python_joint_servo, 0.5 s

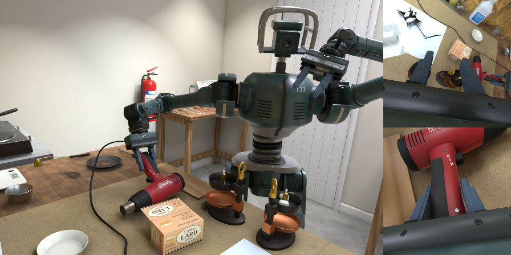R joints 115 126 -113 116 -80 74 -58, 274 -479 998, 38 35 -86, 72 -69 4, 44. L joints 122 34 -83 113 -91 61 65, 439 -20 1322, 56 -55 -61, -53 -81 25, 45. Torso joints 463. Base. Camera 1201 -262 1394, -97 -7 -25, -8 100 5
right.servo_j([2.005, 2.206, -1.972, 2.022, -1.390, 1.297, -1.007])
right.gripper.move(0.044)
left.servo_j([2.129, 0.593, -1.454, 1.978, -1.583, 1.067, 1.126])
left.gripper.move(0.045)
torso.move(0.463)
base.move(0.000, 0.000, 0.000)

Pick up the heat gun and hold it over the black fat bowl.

right.servo_j([1.944, 2.041, -1.705, 2.138, -1.446, 1.537, -0.733])
right.gripper.move(0.034)
left.servo_j([2.129, 0.594, -1.453, 1.980, -1.584, 1.066, 1.127])
